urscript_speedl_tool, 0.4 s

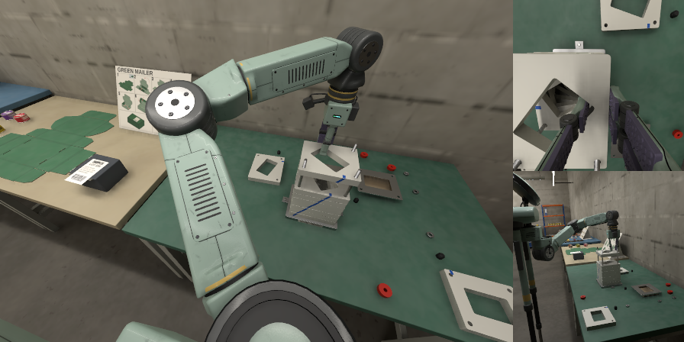R 201 340 436, 0 100 1, 28 -1 96, 24. Base. Camera 570, 0 71 70, 100 0 0

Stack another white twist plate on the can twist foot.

speedl(in_tool([0.000, 0.000, 0.120, 0.00, 0.00, 0.00]), a=5)
rq_move(255)
set_base([0.000, 0.000, 0.000])
